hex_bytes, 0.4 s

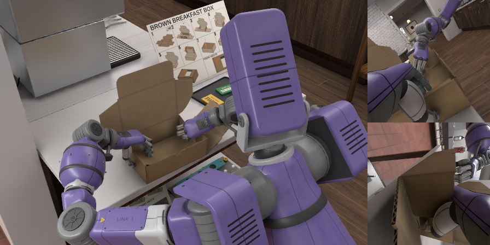R -8 896 1115, -44 66 61, -81 0 -59, 0, tips 14 41 123, 17 53 125, 4 52 125, -12 51 121. L -151 872 960, 20 97 15, -78 25 -58, 47, tips 15 -17 124, 21 -78 125, 4 -79 125, -13 -76 121. Base. Camera 1783, -1 60 80, 100 2 0

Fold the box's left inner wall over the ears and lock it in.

800800800800800800FFF8008008008008008008008008008008008007FB86B89D5F67FF800A6D8017BA7F98008387F98008417F8800800800800800800
